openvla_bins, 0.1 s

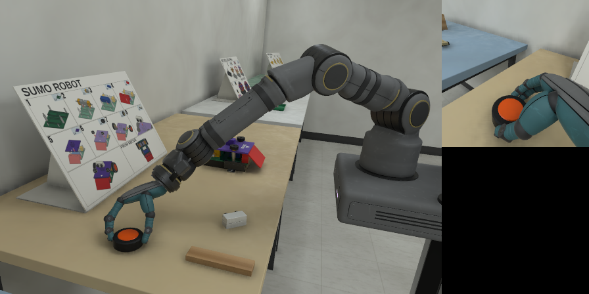R -174 168 605, -8 94 -33, -100 -7 4, 50, tips 12 8 105, 18 70 105, 4 71 105. Base. Camera 378, 5 -95 -32

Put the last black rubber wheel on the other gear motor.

131 116 131 135 128 130 109 128 128 128 128 127 128 128 128 128 128 128 128
